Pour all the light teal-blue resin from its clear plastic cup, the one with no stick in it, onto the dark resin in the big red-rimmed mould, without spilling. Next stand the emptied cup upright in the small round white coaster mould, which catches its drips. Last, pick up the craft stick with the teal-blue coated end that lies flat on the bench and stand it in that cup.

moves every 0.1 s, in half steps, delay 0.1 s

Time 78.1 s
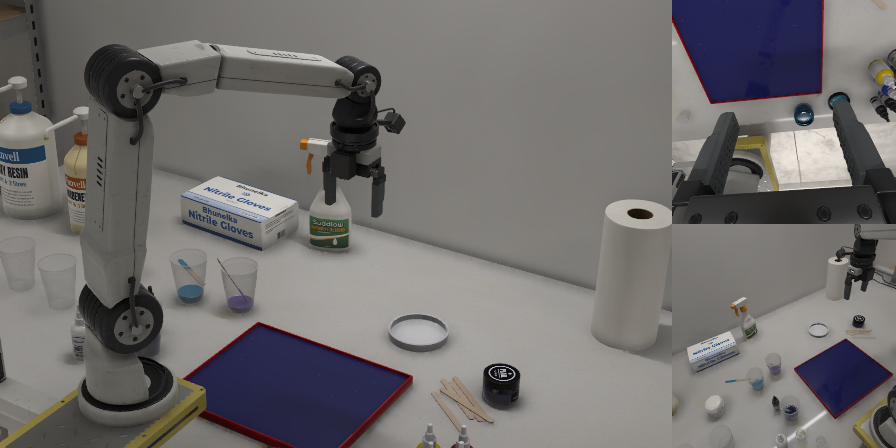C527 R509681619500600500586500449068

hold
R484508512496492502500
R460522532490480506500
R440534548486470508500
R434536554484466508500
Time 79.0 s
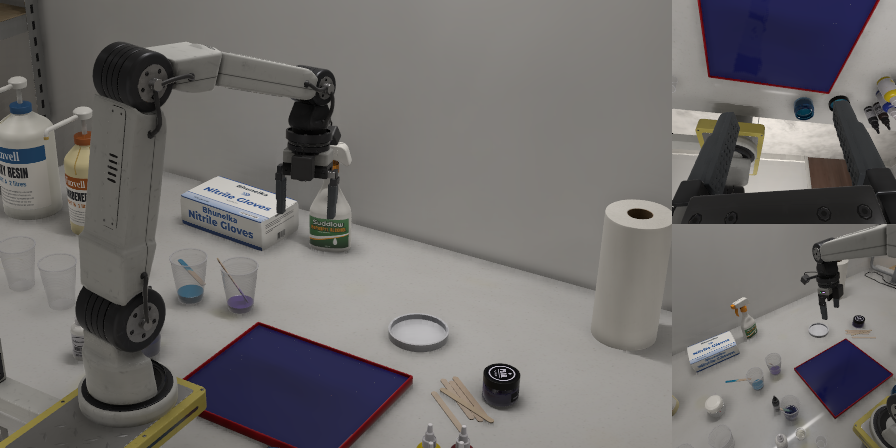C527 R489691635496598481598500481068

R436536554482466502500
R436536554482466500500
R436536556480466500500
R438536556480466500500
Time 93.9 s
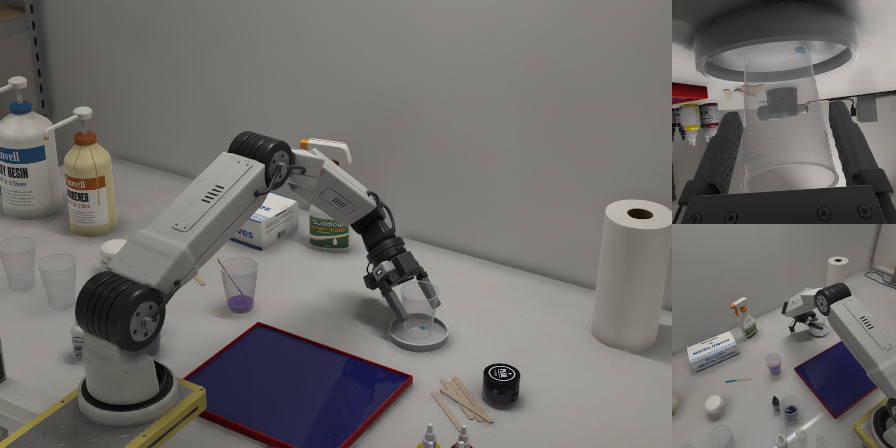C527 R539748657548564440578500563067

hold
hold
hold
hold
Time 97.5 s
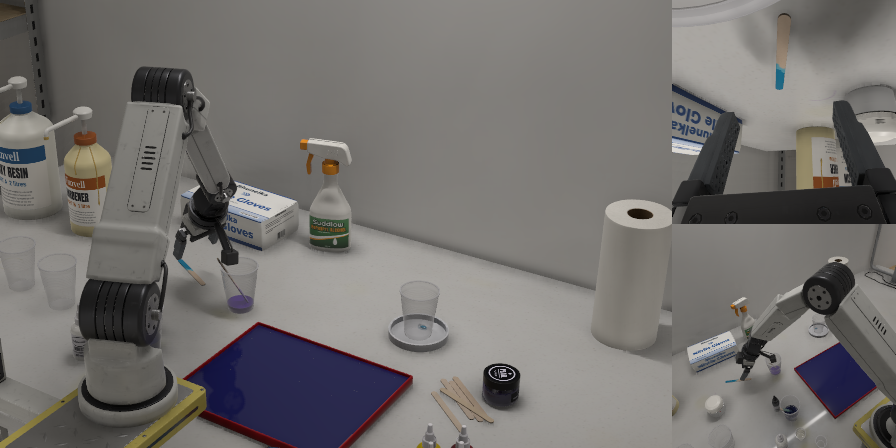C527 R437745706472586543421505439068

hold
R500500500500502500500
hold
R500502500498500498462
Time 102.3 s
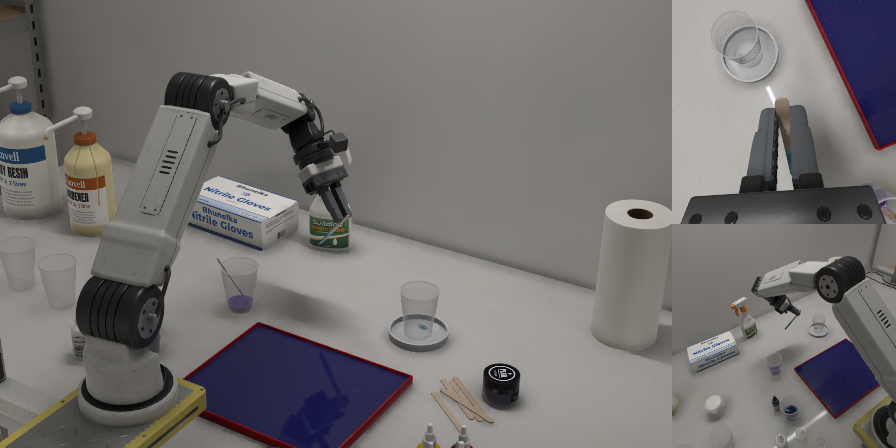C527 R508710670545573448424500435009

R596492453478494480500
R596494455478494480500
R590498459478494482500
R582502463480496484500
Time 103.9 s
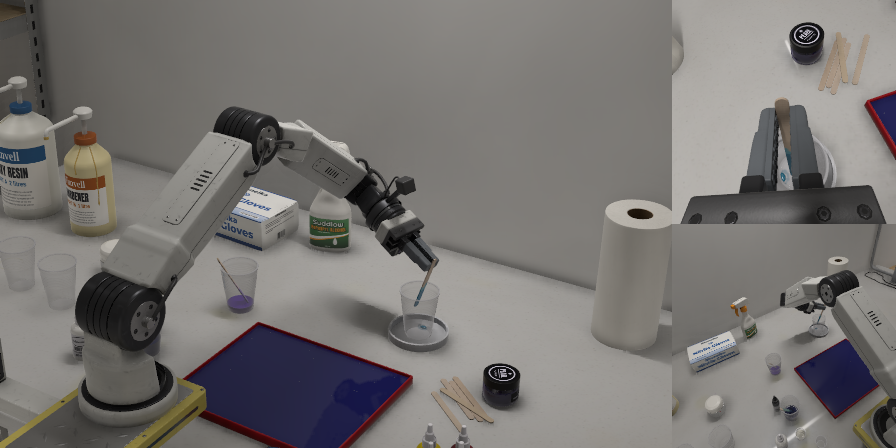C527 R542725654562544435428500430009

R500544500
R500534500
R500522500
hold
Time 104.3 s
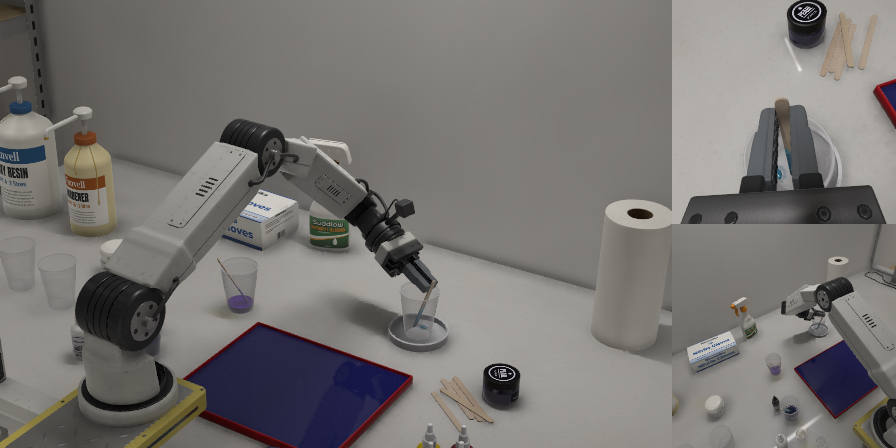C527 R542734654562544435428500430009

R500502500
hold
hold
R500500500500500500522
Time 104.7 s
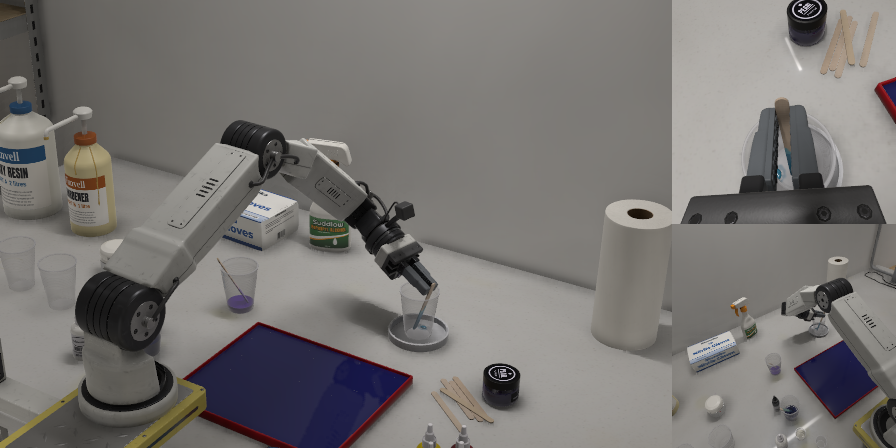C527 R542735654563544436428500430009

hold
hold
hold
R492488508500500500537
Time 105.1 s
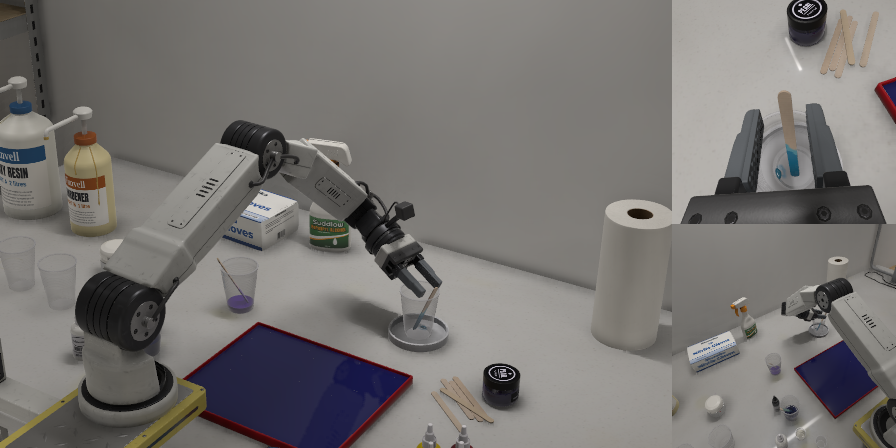C527 R542735654563544436428500430031

R480468520
R472446530
R470430532
R472422530
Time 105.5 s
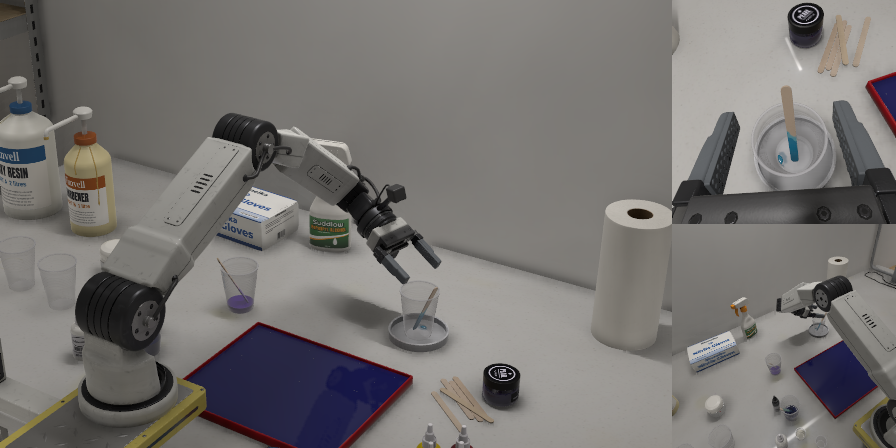C527 R538727658563544436428500430068

R476422526
R480430522
R484442516
R490462510
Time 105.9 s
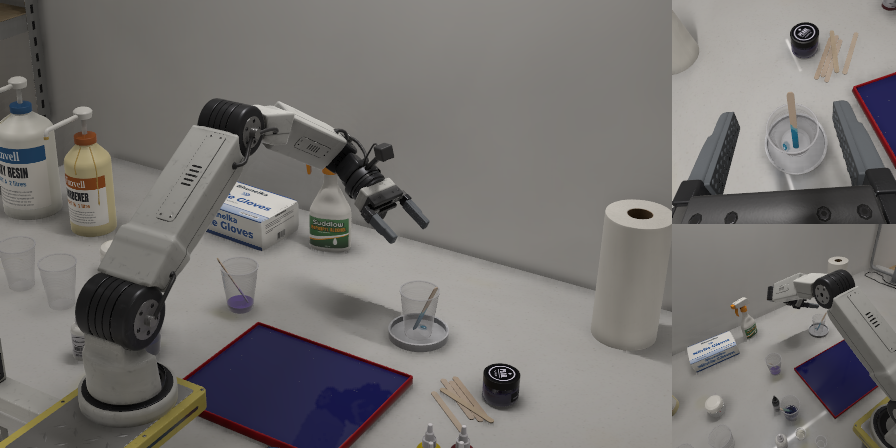C527 R533711664563544436428500430068

R496482506
hold
hold
hold
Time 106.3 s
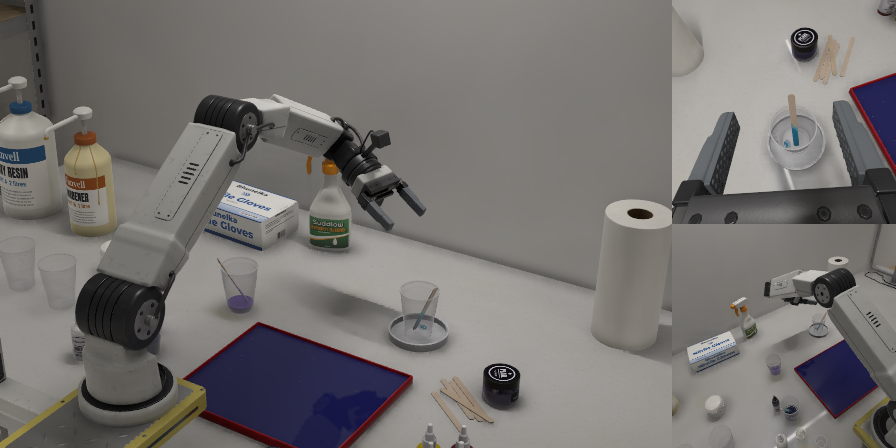C527 R532707665563544436428500430068

hold
hold
hold
hold
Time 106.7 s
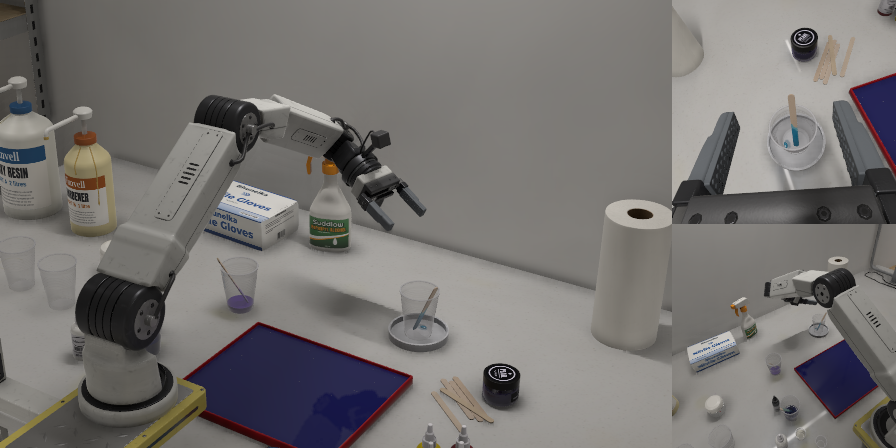C527 R532708665563544436428500430068

hold
hold
hold
hold
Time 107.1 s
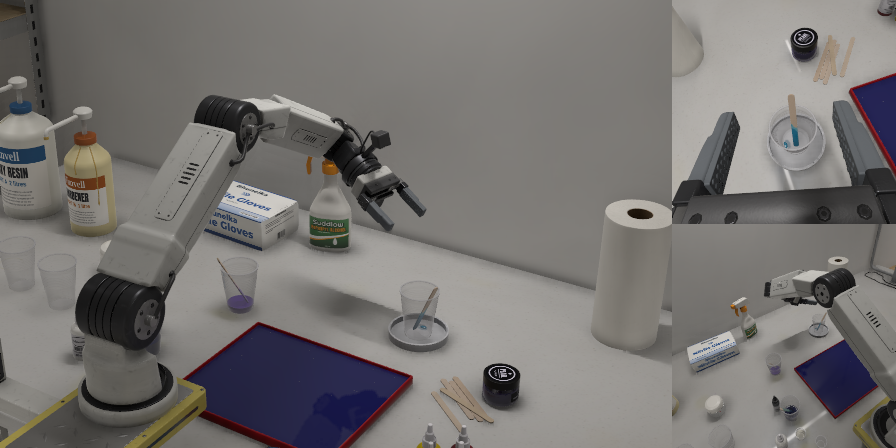C527 R532708665563544436428500430068

hold
hold
hold
hold
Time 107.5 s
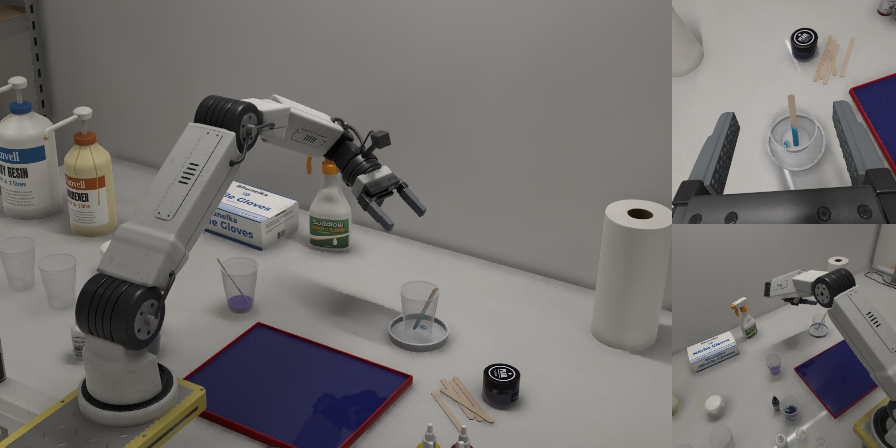C527 R532708665563544436428500430068

done
